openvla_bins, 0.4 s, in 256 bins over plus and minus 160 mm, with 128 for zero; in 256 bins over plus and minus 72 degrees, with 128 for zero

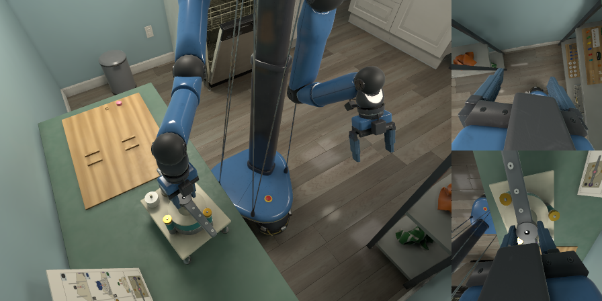R -121 136 824, 4 63 78, -77 51 -38, 43. L 447 4 868, 26 87 42, -96 28 1, 94. Base. Camera 930, -4 -63 -78

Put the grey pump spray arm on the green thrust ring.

128 133 134 128 128 128 88 128 128 128 128 128 128 255 128 128 128
